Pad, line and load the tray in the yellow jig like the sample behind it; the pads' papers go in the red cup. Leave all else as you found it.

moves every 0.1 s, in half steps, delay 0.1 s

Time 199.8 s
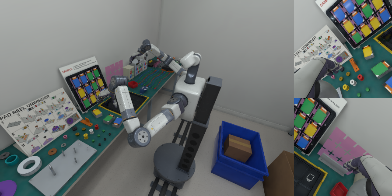C533 R475622582500600500411500546096t515488623i521606624m504606625r487607622l472604602e559616607 L441639442500600500589500454096t515512623i521394624m504394625r487393622l472396602e494641374

hold
Rm500498500
Ri498500500m500481499r500489501l500498501
Ri496500500m500456485r500458494l502476507
Ri495500500m502444462r502436467l506446496
Rm502457456r503448447l507438468
Ri498500500m502481467r502475453l504461454
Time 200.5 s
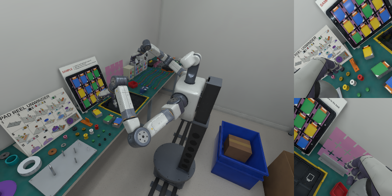C533 R475622582500600500411500546076t515488623i517605624m505554601r488552605l476565606e559616607 L441639442500600500589500454096t515512623i521394624m504394625r487393622l472396602e494641374

Rr501496475l501488464
Rm500499493l500500483
Rm500500496r500500498
Rr500501498l501500496 Lt507496501i500497499m500499500
Lt537473501i501491496m500491499r500496499
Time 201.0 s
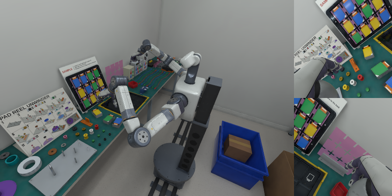C533 R475622582500600500411500546072t515488623i516605624m506544575r490540567l478539561e559616607 L441639442500600500589500454096t515512623i521394624m504394625r487393622l472396602e494641374

Rr500500499 Lt558443487i503475486m500478495r498487495l497496497
Lt552417467i505469479m500461483r496472485l494491493
Lt512411453i505470475m500464479r496469480l490484486
Lt487436463r497478484l491484485
Li501494493m500491491r498488489l493487486
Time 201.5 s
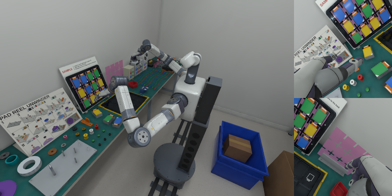C533 R475622582500600500411500546072t515488623i516605624m506544575r490540566l479539559e559616607 L441639442500600500589500454047t576419588i526361602m504353608r484363605l465386595e494641374

Lt486488494i500497496m500496496l497494493
Lt491495499l498496495
R500496500 L500496500l499498497
R500486500e500486500 L500486500t497498499e500486500
R500472500e500470500 L500472500t502500498r500500499l499498497e501470498
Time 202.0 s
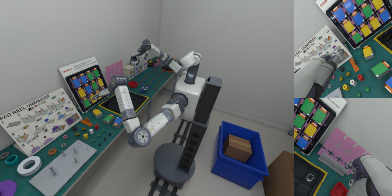C533 R475621582500600500411500546072t515488623i516605624m506544575r490540566l479539559e559616607 L441638442500600500589500454029t556397576i526359601m504346602r482355598l461379588e494641374

R500456500e500456500 L500456500t502500499i501497496e500456500
R501444498e498448499 L501444498t501500499l500498497e495452504
R500436500e498442496 L500436500t499499500l500498497e492450507
R500446500e498448499 L500446500e495452504
R500450500e500450500 L500450500e499452502
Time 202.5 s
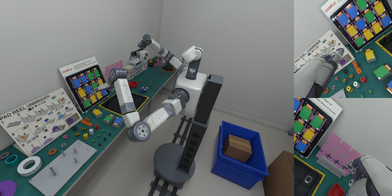C533 R475608582500600500411500546072t515488623i516605624m506544575r490540566l479539559e559604606 L441625442500600500589500454028t557396574i527359601m504346602r482355597l461379588e493630375

R500454500e500452500 L500454500t499500500e501450498
R500454500e500454500 L500456500e501454498
R500458500e500458500 L500458500e501456498
R500458500e500458500 L500456500e500456500
R500458500e500458500 L500456500t499499500e500458500
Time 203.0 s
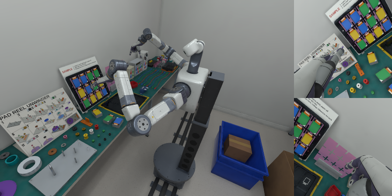C533 R475599582500600500411500546072t515488623i516605624m506544575r490540566l479539559e559595606 L441616442500600500589500454028t556397574i527359601m504346602r482355597l461379588e493621375

R500458500e500458500 L500458500t501500500e500458500
R500458500e500458500 L500460500t501500500e501458498
R500460500e500460500 L500460500t499500500e501458498
R500464500e502462501 L500464500t499500500e501460498
R500474500e502468504 L500474500t501500500e508462493
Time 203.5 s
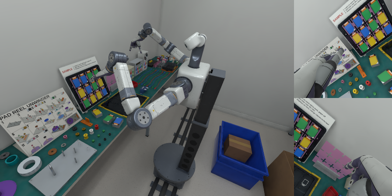C533 R475589582500600500411500546072t515488623i516605624m506544575r490540566l479539559e559585606 L441606442500600500589500454028t556396574i527359601m504346602r482355597l461379588e493611375

R500488500 L500488500t501500500e509474492
hold
Lt499500500
Lt501500500
Lt499500500
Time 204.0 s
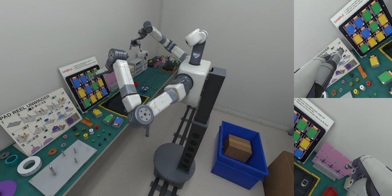C533 R475587582500600500411500546072t515488623i516605624m506544575r490540566l479539559e559581607 L441604442500600500589500454028t556396574i527359600m504346602r482355597l461379588e494606373

R500498500 L500498500
hold
R498500496497500500500
R494504491493500502500
R490508483489502504500e503500502
R488510476482502507500e505500504
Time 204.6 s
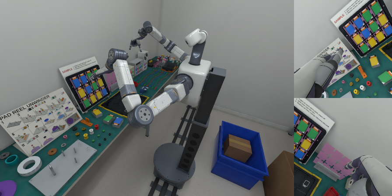C533 R475587580499600497411500546072t515488623i516605624m506544575r490540566l479539559e559581607 L441603442500600500589500454028t555396574i527359600m504346602r482355597l461379588e494606374

R486512469477504508500e505500504
R483514462471504508500e506504505
R481516456466506509500e506504505
R481516448458508509500e506504505
R479516442451510506500e502512504
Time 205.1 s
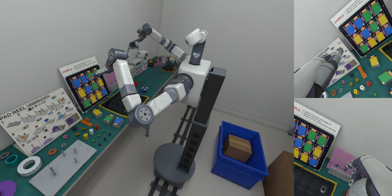C533 R470590569491596472413506549072t515488623i516605624m506544575r490540566l479539559e560582608 L441603442500600500589500454028t555396574i527359600m504346602r482355597l461379588e494605373

R481512436444512505500e504510505
R480510430438514503500e504512505
R483504430432518501500e510508507
R484500428425520496500e510510507
R484494431416524492500e511510508
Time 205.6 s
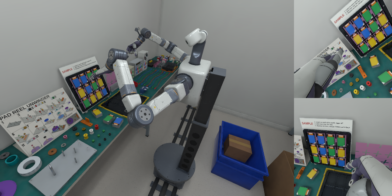C533 R466592553484574434418528551072t515488623i516605624m506544575r490540566l479539559e561584609 L441603442500600500589500454028t555396574i527359600m504346602r482355597l461379587e494605373

R484488435411528486500e511512508
R485482444404532481500e511510508 Ll499498497
R482476454399534474500e511512508
R478472469392538467500e513514510
R474472485388540459500e511516508
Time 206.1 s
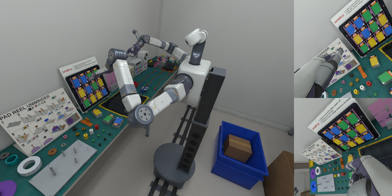C533 R461585538469513406437572530072t515488623i516605624m506544575r490540566l479539559e563586610 L441603442500600500589500454028t555396574i527359600m504346602r482355597l460379588e494605373

R469476504382542454500e511516508
R465484524378544449500e511518508
R460494543374546445500e517514510
R462506554373546442500
R465522564372546444500
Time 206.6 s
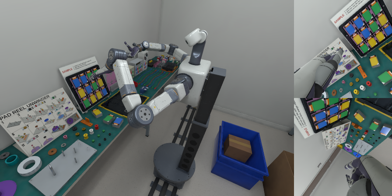C533 R452579544431453445472588461072t515488623i516605624m506544575r490540566l479539559e566590612 L441603442500600500589500454028t555396574i527359600m504346602r482355597l460379588e494605373

R471534566377546448500
R480550563379546452500
R492562561384546455500e511504506
R502578561386546459500e511506506
R513586562389550464500e509502504
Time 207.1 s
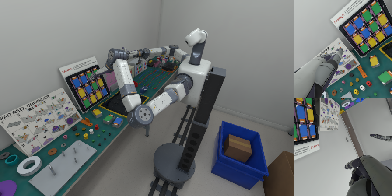C533 R446592563407477527468520407072t515488623i516605624m506544575r490540566l479539559e569592614 L441603442500600500589500454028t555396574i527359600m504346602r482355597l460379588e494605373

R524598565388554466500e509504504
R537608568391558468500e509504504
R544614571390564473500e505508504
R548616569394570478500e499510502 Le501498498
R550612567398574483500e496510499
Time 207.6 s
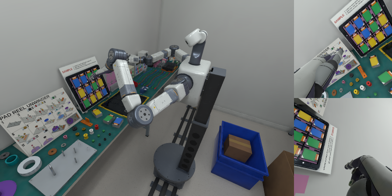C533 R454617579428535560431463438072t515488623i516605624m506544575r490540566l479539559e571593615 L441603442500600500589500454028t555396574i527359600m504346602r482355597l460379587e494606374

R550612563402576487500e492514497 Le498506503
R552602557409580492500e488512496
R556596549416582495500e488518496
R560590543424584498500e485516494
R564584535433584500500e488516493 Le498502503
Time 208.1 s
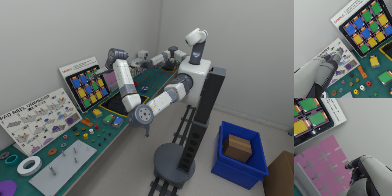C533 R468644592468583546415453526072t515488623i516605624m506544575r490540566l479539559e569596614 L441603442500600500589500454028t555396574i527359600m504346602r482355597l460379587e494605373

R563574530444584501500e484516495
R562568524453582500500e485520494
R560560520459580502500e483516492
R556550515466578502500e485514494
R553544510472574501500e486518492 Le501498498
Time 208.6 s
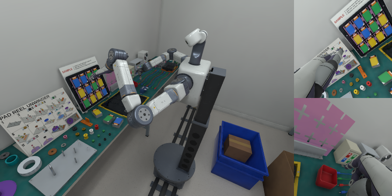C533 R486663598490598518462480590072t515488623i516605624m506544575r490540566l479539559e566601613 L441603442500600500589500454028t555396574i527359600m504346602r482355597l460378587e494607374

R546538505476570499500e488522493
R543534502480564500500e486516492
R541532498486558499500e486514492
R538524496488554499500 Ll500498497
R534518495491548496500
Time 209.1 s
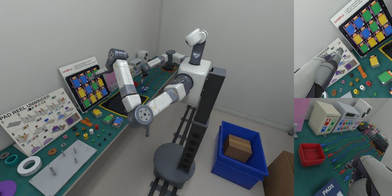C533 R497671598496600506512495599072t515488623i516605624m506544575r490540566l479539559e564605612 L441603442500600500589500454028t555396574i527359600m504346602r482355597l460378587e494606374

R531516496492542497500e494516495
R528512496495536496500e495510496
R524510495497530498500e495508496
R518508496498524496500e495508496
R512506497500518497500e497506498
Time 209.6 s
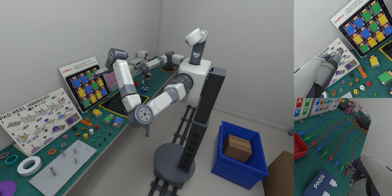C533 R503674596500600502540498592072t515488623i516605624m506544575r490540566l479539559e563608611 L441603442500600500589500454029t555396574i527359600m504346602r482355597l461378587e494606374

R508504499500512497500e497504498
R506502499498508499500
hold
R500500500500500500500
hold
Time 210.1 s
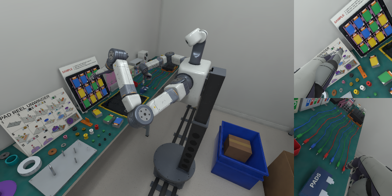C533 R504675596501600501546498589072t515488623i516605624m506544575r490540566l479539559e563609611 L441603442500600500589500454029t555396574i527358600m504346602r482355597l461378587e494605373

hold
R498518499t500508501i499493501e494494498 L494520511500510500500i500499499
R498538499t500512501i499489501e491496496 L489544524500520500500
R500556500t500514501i500488501e486502492 L483574540500532500500
R500560500t500511497i500487493e489516492 L478592549500538500500i500499498
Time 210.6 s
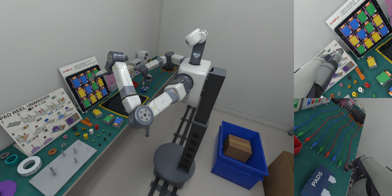C533 R504680596501600502545498589055t515499624i515595625m506544575r490540566l479539559e561609610 L439610446500600500583500445029t555396574i527358599m504346602r482355597l461378587e495607373

R500564500t500511491i500487487 L477608558500546500500
R500560500t501513483i501487483 L474614561500550500500
R500552500i501490488 L473618562502552501500i500499499
R500540500t501511490i502490495 L473618562502552501500i500499499
R500522500t500511496i501490499 L475618564502550501500
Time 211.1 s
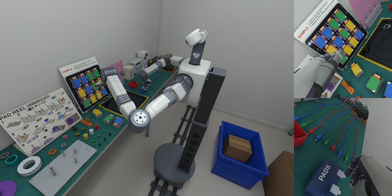C533 R504693596501600502545498589028t517516608i516575608m506544575r490540566l479539559e559615608 L433637460500600500555500416028t555396574i527359600m504346602r482355597l461378587e492619379

R500508500t501510499i501495500 L475616564500550500500i500498497
Rt500502500i500496500 L477610558500546500500i500499498
Rt500499500 L479602552500542500500
R500500500t500499500 L483588540500534503500i500497497
Rt500503500 L486578532500528503500
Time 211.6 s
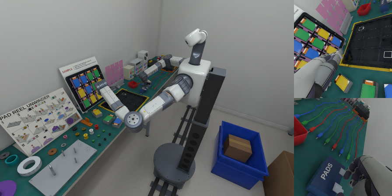C533 R504694596501600502545498589018t517523607i517568608m506544575r490540566l479539559e559616608 L428660472501600500524500403028t555396574i526360601m504346602r482355597l461378587e487630390

Rt500502499i501497499m500500499 L489572524500522503500
Rt500502500i500499500 L490570523500518500500i500499499
Rt500502499i500497499r500500499 L492562521500516500500i500499499
Rt500501500i499501500r500501500 L492550517500512500500
Ri500501500m500500501r500501500 L496528509i500499498
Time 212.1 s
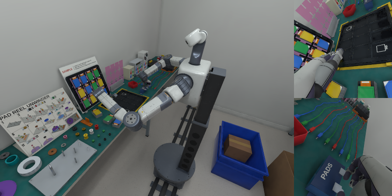C533 R504694596501600502545498589014t517526606i517566607m506544574r490540566l479539559e559616608 L426677478500600500507500400029t555396574i526357598m504346602r482355597l460378587e485638399

Rr500500501 L499510502500502500500
hold
Li500500499
Li500500499
R500506500 Ll500499498
R500516500 Li500499499
